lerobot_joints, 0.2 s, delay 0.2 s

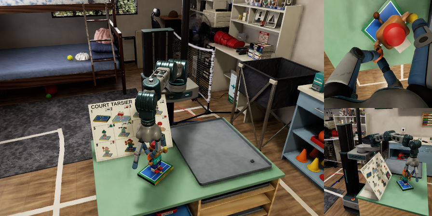R joints -1 36 66 36 -2 81 -67, 667 -293 165, -3 3 -100, 82 57 -1, 1, tips 0 -10 157, 98 0 155, 0 10 157, -98 0 156. Torso joints 583. Base. Camera 1481 -499 839, -84 27 -47, 31 95 0
{"j1.pos": -1.2, "j2.pos": 35.6, "j3.pos": 65.9, "j4.pos": 35.6, "j5.pos": -2.3, "j6.pos": 80.8, "j7.pos": -67.1, "grip.pos": 0, "thumb_x.pos": 0.0, "thumb_y.pos": -10.0, "thumb_z.pos": 156.8, "index_x.pos": 97.6, "index_y.pos": 0.0, "index_z.pos": 155.4, "middle_x.pos": 0.0, "middle_y.pos": 9.7, "middle_z.pos": 157.1, "ring_x.pos": -97.8, "ring_y.pos": 0.0, "ring_z.pos": 156.0, "t1.pos": 582.8, "forward.pos": 0.0, "left.pos": 0.0, "turn_left.pos": 0.0}

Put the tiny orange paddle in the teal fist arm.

{"j1.pos": -1.5, "j2.pos": 35.9, "j3.pos": 66.7, "j4.pos": 36.1, "j5.pos": -2.0, "j6.pos": 79.6, "j7.pos": -67.4, "grip.pos": 0, "thumb_x.pos": 0.0, "thumb_y.pos": -1.0, "thumb_z.pos": 152.1, "index_x.pos": 97.3, "index_y.pos": 0.0, "index_z.pos": 155.6, "middle_x.pos": 0.0, "middle_y.pos": -3.8, "middle_z.pos": 148.9, "ring_x.pos": -97.6, "ring_y.pos": 0.0, "ring_z.pos": 156.1, "t1.pos": 582.8, "forward.pos": 0.0, "left.pos": 0.0, "turn_left.pos": 0.0}
